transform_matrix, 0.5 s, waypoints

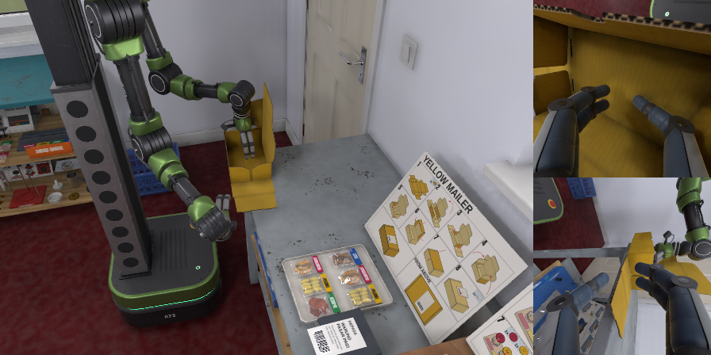R 296 -356 22, 19 95 -24, 4 23 97, 36, tips 0 -27 145, 12 26 146, -12 26 147. L 409 -90 28, 5 -43 -90, -9 90 -43, 31, tips 0 24 145, 12 -25 147, -12 -25 147. Base. Camera 274 -1394 977, 12 77 -63, 98 -18 -3
right matrix: -0.981 0.041 0.187 0.296 0.191 0.233 0.954 -0.356 -0.005 0.972 -0.236 0.022; gripper: 0.036; thumb: 0.000 -0.027 0.145; index: 0.012 0.026 0.146; middle: -0.012 0.026 0.147
left matrix: -0.995 -0.090 0.048 0.409 -0.102 0.898 -0.428 -0.090 -0.005 -0.431 -0.902 0.028; gripper: 0.031; thumb: 0.000 0.024 0.145; index: 0.012 -0.025 0.147; middle: -0.012 -0.025 0.147
base: 0.000 0.000 0.000

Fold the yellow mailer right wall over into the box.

right matrix: -0.981 0.045 0.187 0.341 0.193 0.237 0.952 -0.358 -0.001 0.970 -0.242 0.002; index: 0.012 0.026 0.147
left matrix: -0.995 -0.089 0.042 0.407 -0.099 0.894 -0.437 -0.089 0.001 -0.439 -0.899 0.013; gripper: 0.064; thumb: 0.000 0.056 0.147; index: 0.012 -0.024 0.147; middle: -0.012 -0.025 0.146
